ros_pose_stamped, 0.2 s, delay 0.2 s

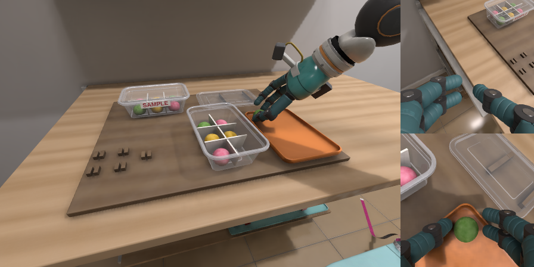R 504 -251 40, 50 33 -80, 75 -63 20, 36, tips 0 -27 145, 12 26 147, -12 26 147. L 433 302 172, 54 -37 -75, -57 -82 -1, 12, tips 0 15 146, 12 -14 147, -12 -14 147. Base. Head -14 36. Camera 192 -22 232, 78 -20 -59, -25 -97 0
right_pose: {position: {x: 0.5043, y: -0.2512, z: 0.0401}, orientation: {x: -0.847, y: -0.428, z: -0.313, w: 0.039}}
right_gripper: {position: 0.0362}
right_thumb: {thumb_x: 0.0000, thumb_y: -0.0270, thumb_z: 0.1455}
right_index: {index_x: 0.0115, index_y: 0.0263, index_z: 0.1466}
right_middle: {middle_x: -0.0115, middle_y: 0.0262, middle_z: 0.1467}
left_pose: {position: {x: 0.4331, y: 0.3016, z: 0.1715}, orientation: {x: 0.893, y: -0.281, z: 0.336, w: 0.100}}
left_gripper: {position: 0.0125}
left_thumb: {thumb_x: 0.0000, thumb_y: 0.0154, thumb_z: 0.1455}
left_index: {index_x: 0.0115, index_y: -0.0143, index_z: 0.1466}
left_middle: {middle_x: -0.0115, middle_y: -0.0140, middle_z: 0.1468}
base: {forward: 0.0000, left: 0.0000, turn_left: 0.000}
head: {pan: -0.249, tilt: 0.630}

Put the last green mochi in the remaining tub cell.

right_pose: {position: {x: 0.5044, y: -0.2512, z: 0.0396}, orientation: {x: -0.847, y: -0.428, z: -0.313, w: 0.038}}
right_gripper: {position: 0.0228}
right_thumb: {thumb_x: 0.0000, thumb_y: -0.0194, thumb_z: 0.1455}
right_index: {index_x: 0.0115, index_y: 0.0188, index_z: 0.1466}
right_middle: {middle_x: -0.0115, middle_y: 0.0187, middle_z: 0.1467}
left_pose: {position: {x: 0.4333, y: 0.3016, z: 0.1714}, orientation: {x: 0.893, y: -0.281, z: 0.336, w: 0.100}}
left_gripper: {position: 0.0124}
left_thumb: {thumb_x: 0.0000, thumb_y: 0.0147, thumb_z: 0.1456}
left_index: {index_x: 0.0115, index_y: -0.0136, index_z: 0.1467}
left_middle: {middle_x: -0.0115, middle_y: -0.0132, middle_z: 0.1467}
base: {forward: -0.0002, left: 0.0000, turn_left: 0.000}
head: {pan: -0.250, tilt: 0.627}
